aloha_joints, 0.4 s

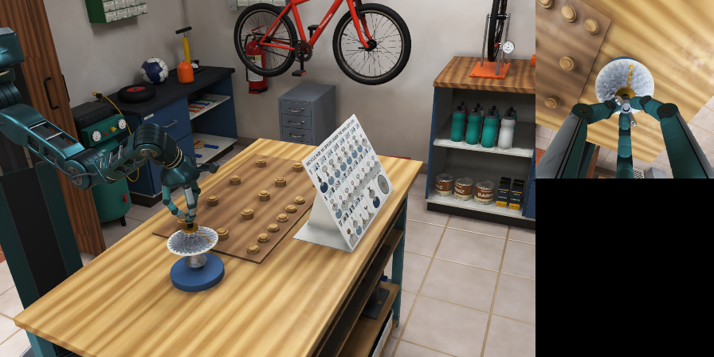R joints -29 57 66 44 -111 111, 538 331 201, 5 3 -100, 45 -89 -1, 14, tips 0 -13 153, 15 9 154, -13 8 153. Torso joints 679. Base. Camera 1623 -67 849, -77 46 -45, 54 84 -7
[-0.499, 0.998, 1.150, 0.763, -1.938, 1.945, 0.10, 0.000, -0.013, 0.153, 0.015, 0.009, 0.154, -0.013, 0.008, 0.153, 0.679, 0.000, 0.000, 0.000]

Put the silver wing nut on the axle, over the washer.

[-0.502, 0.969, 1.202, 0.730, -1.880, 2.057, 0.00, 0.000, -0.005, 0.149, 0.007, 0.000, 0.148, -0.009, 0.002, 0.150, 0.679, 0.000, 0.000, 0.000]
